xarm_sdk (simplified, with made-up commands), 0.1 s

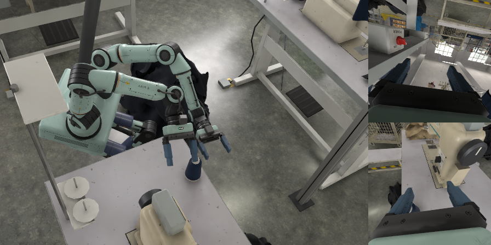R 354 -411 932, 29 -79 -53, -87 -46 20, 84. L 499 -204 705, 49 -87 0, 87 49 0, 94. Camera 341 -1061 1967, 0 62 -79, 99 12 9
right.set_servo_cartesian([353.6, -410.9, 931.7, 159.0, -55.2, -44.8])
right.set_gripper_position(760)
left.set_servo_cartesian([498.7, -203.8, 705.5, -123.8, 89.9, 175.6])
left.set_gripper_position(850)

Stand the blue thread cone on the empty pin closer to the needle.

right.set_servo_cartesian([381.4, -381.2, 919.0, 172.8, -49.6, -61.2])
right.set_gripper_position(732)
left.set_servo_cartesian([498.7, -203.8, 705.5, -117.3, 89.9, 182.0])
